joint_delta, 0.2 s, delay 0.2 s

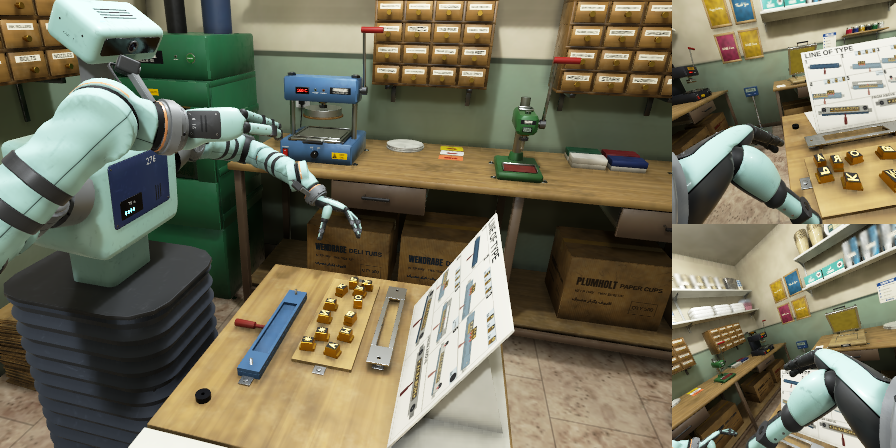R joints 46 78 1 118 -83 60 -131, 411 -178 483, -8 92 -39, 98 14 12, 81, tips 13 -10 103, 18 89 104, 3 90 105. L joints 5 74 -14 126 54 -45 92, 443 282 117, 23 -56 -80, -96 -27 -9, 81, tips 13 10 103, 18 -89 104, 3 -90 105. Torso joints 293. Base. Camera 705 -784 631, -23 89 -40, 97 25 1

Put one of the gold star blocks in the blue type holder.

R498499500500500499500500 L499489493498535469524500t500500500i500500500m500500500 T501 B500500500
